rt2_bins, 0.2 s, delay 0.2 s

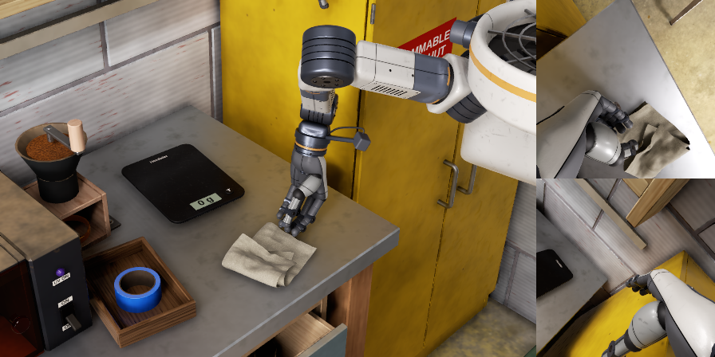R 462 80 357, 0 0 -100, 100 0 0, 96, tips 15 -12 123, 21 106 124, 4 106 125, -13 107 122, -28 104 102. L 301 337 44, 6 83 -56, 9 55 83, 18, tips 15 -30 124, 21 -64 126, 4 -63 125, -13 -64 122, -28 -66 109. Camera -358 1417 1081, 44 -67 -59, -83 -56 1

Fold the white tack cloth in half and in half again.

0 128 128 128 128 128 128 0 128 128 128 128 128 128 128 128 128 128 128 128 128 128 128 127 118 138 128 128 128 206 128 128 128 128 128 128 128 128 128 128 128 128 128 128 128
